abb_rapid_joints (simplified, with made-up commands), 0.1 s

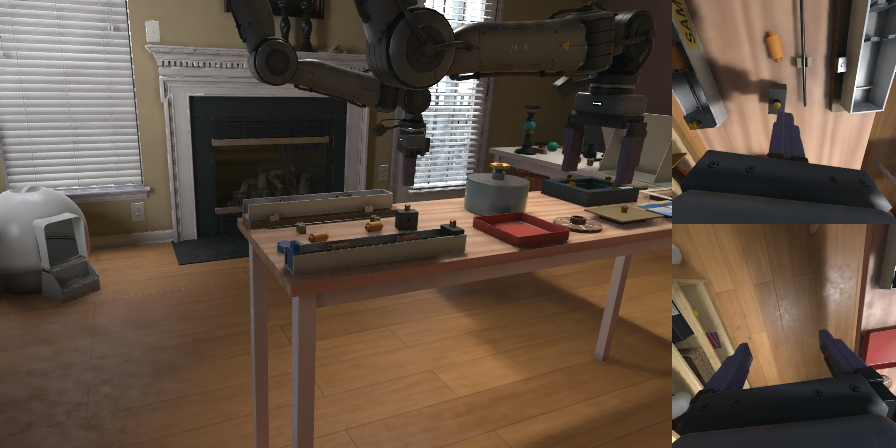R joints 23 1 6 77 -7 -100 1, 560 -284 251, 0 0 -100, 0 100 0, 94. L joints 16 1 -3 67 -12 -83 -2, 515 218 126, 0 0 -100, 29 96 0, 0. Torso joints 663. Base. Camera -160 -845 399, 39 87 -30, 92 -40 3
T_ROB_R: MoveAbsJ [22.9,1.1,6.0,77.4,-7.3,-100.4,1.3], v10, fine, tool0;
T_ROB_R: g_MoveTo 94.0;
T_ROB_L: MoveAbsJ [15.8,0.6,-2.7,67.5,-12.1,-82.9,-2.5], v10, fine, tool0;
T_ROB_L: g_MoveTo 0.0;
Set_torso [663.3];
Set_base [0.0,0.0,0.0];

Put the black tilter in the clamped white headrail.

T_ROB_L: MoveAbsJ [16.2,0.4,-5.4,64.0,-8.5,-79.6,1.0], v150, fine, tool0;
T_ROB_L: g_MoveTo 40.0;
Set_base [0.0,0.1,0.0];
